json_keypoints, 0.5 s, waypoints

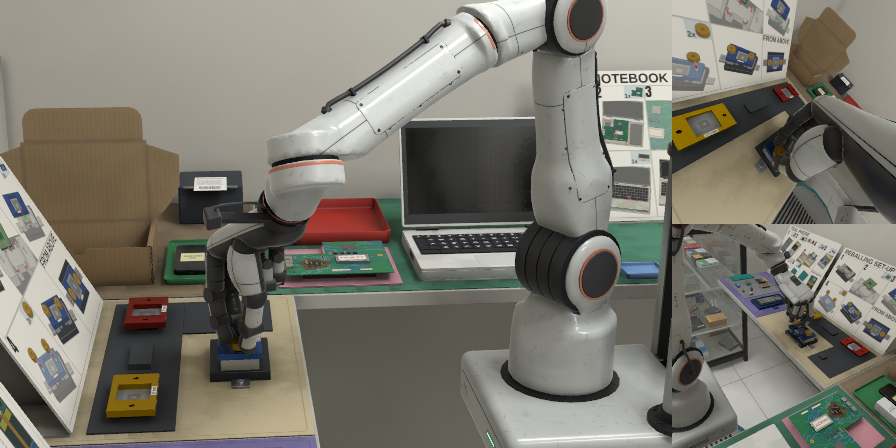R 527 90 61, 1 1 -100, 42 -91 -1, 16, tips 21 46 176, 34 83 178, 8 84 177, -14 61 79, -31 59 72. Base. Camera 550 1448 648, -10 -95 -31, -99 11 1
{"arm": {"points": [525.1, 88.8, 181.1, 519.0, 106.6, 61.2, 534.2, 73.7, 61.0], "thumb": [21.1, 46.1, 176.5], "index": [33.6, 83.5, 178.4], "middle": [8.2, 83.9, 177.3], "ring": [-14.1, 61.1, 79.3], "little": [-31.0, 59.4, 71.8]}, "base": [0.0, 0.0, 0.000]}

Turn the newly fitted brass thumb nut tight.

{"arm": {"points": [526.0, 91.2, 179.9, 532.9, 99.6, 60.0, 520.7, 82.1, 59.9], "thumb": [22.8, 54.3, 174.4], "index": [32.1, 76.6, 176.2], "middle": [9.0, 80.6, 175.8], "ring": [-14.3, 61.5, 78.9], "little": [-30.1, 58.7, 72.6]}, "base": [0.1, -0.1, 0.000]}
